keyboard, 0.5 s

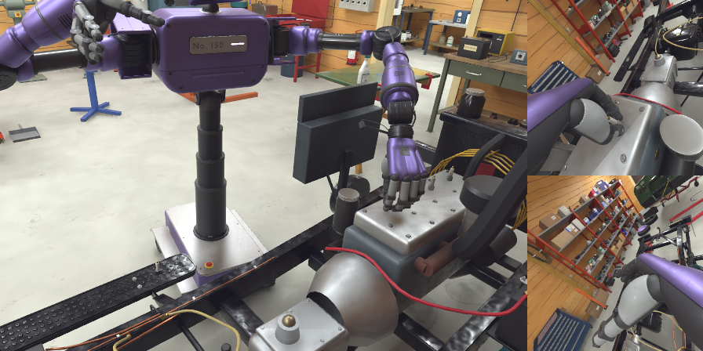R -357 184 1141, 80 27 -54, -59 14 -80, 168, tips 26 -19 216, 37 182 218, 7 183 219, -22 184 213, -49 181 180. L 500 775 1267, -1 100 0, -1 0 100, 10, tips 26 -63 217, 37 -99 220, 7 -100 220, -22 -95 213, -48 -98 191. Camera 1677, 2 47 88, 100 -5 0

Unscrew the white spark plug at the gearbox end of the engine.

L> s2 q24 x10
